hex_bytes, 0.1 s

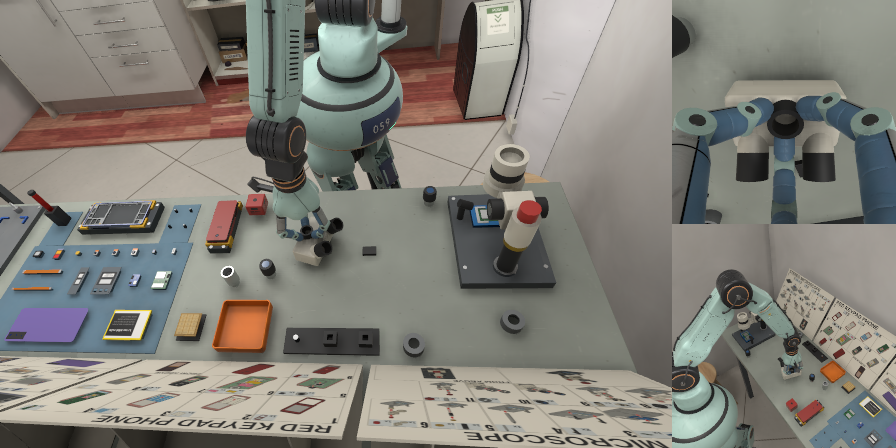R -144 629 475, 0 100 0, 79 1 61, 22, tips 0 -18 146, 17 9 146, -17 10 146. Base. Camera 1514, -10 79 61, 99 13 0

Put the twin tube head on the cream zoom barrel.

7F88097BB8067FD80EF24800800800800800800800800800800800800
